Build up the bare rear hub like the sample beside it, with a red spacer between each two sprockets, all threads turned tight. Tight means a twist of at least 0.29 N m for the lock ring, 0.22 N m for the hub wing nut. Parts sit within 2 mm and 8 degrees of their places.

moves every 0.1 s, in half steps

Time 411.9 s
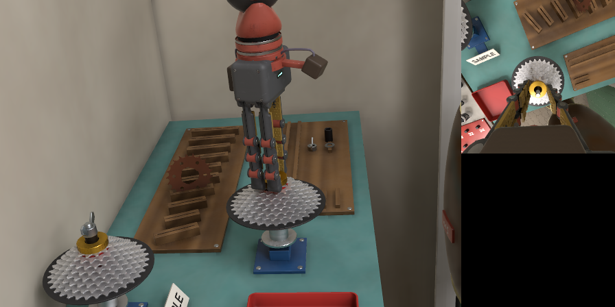C526 R502609455500600500552500585039e576466458

R501498502501580502500
R501498502501576502500
R501498504500548500500
R501498504500520500500
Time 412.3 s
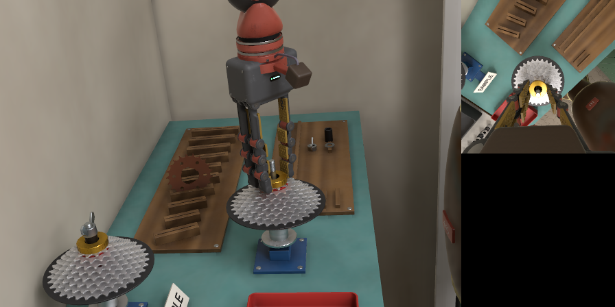C526 R502609455500600500582500557039e576466458

hold
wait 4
R501498502500500500500
hold
hold
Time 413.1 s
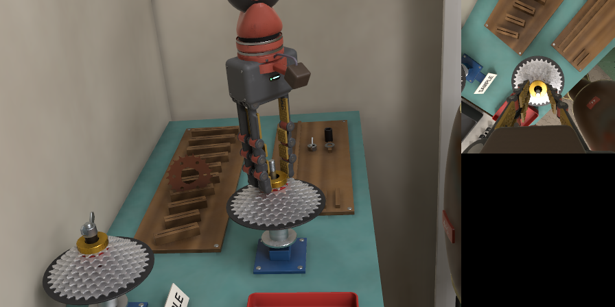C526 R502609455500600500583500556039e576466458

hold
hold
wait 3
R502496503500486500510
R502496503500474500507
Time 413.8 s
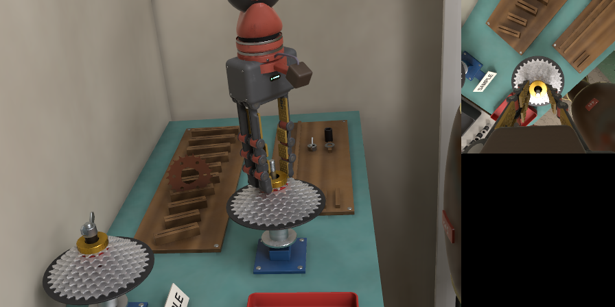C526 R502609455500600500579500561039e576466458

R500494503500478500500
R500492503
hold
hold
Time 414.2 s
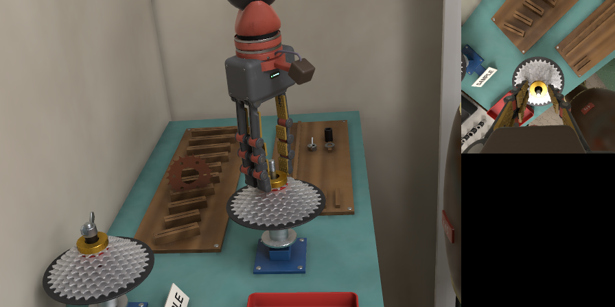C526 R501608455500600500575500566046e577466458

hold
R503498500500500500460
R503496500500500500460
R504496502500500500460
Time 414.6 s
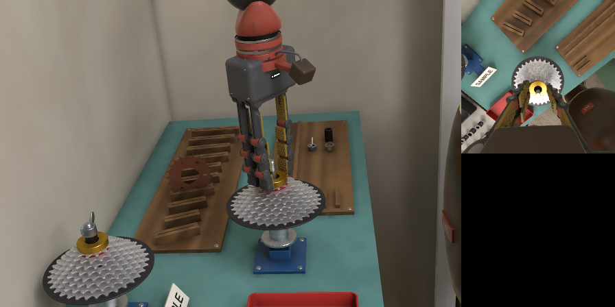C526 R502608455500600500575500566040e577466458

R501496502500500500490
R501496502500500500490
R501496502500500500490
R501496502500492500500
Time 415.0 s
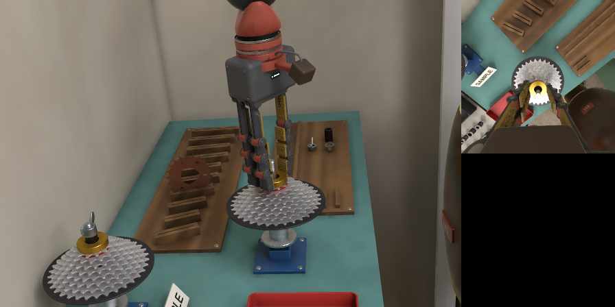C526 R502608455500600500575499566039e576466458

R501496502498478501500
R501496502498466501500
R501496502501462502500
R501496502501460502500
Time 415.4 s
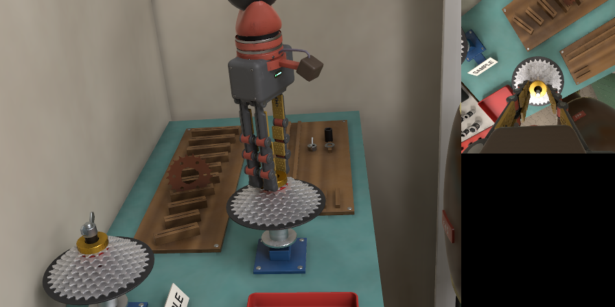C526 R502608455500600501558500581039e577466458

R501496502500460500500
R503496500499462498500
R503496500500462500500
R501496502500462500500
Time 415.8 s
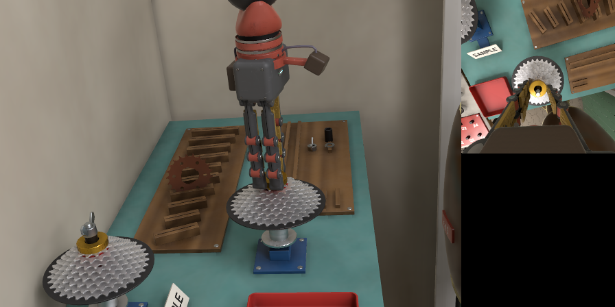C526 R502608455500600501535499594039e577465458

R501496502498462501500
R501496502498462501500
R501496502500460500500
R503498500500462500500
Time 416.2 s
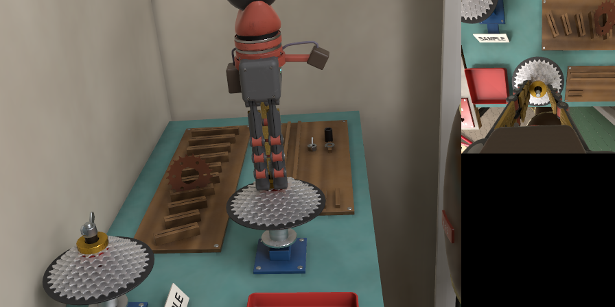C526 R502608455500600500508500600039e576465458

R504498502500462500500
R502498503500462500500
R501498502500462500500
R501498502500462500500
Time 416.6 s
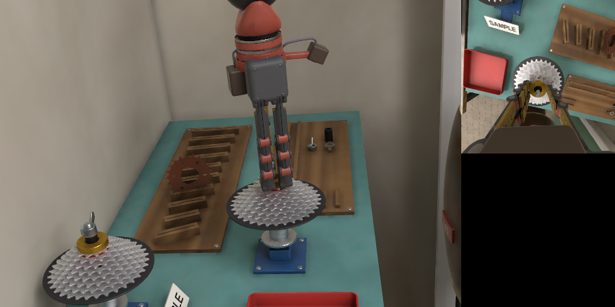C526 R502608455500600500482500598039e576465458

R502496503500462500500
R504496502500460500500
R505496504500460500500
R501496502500462500500
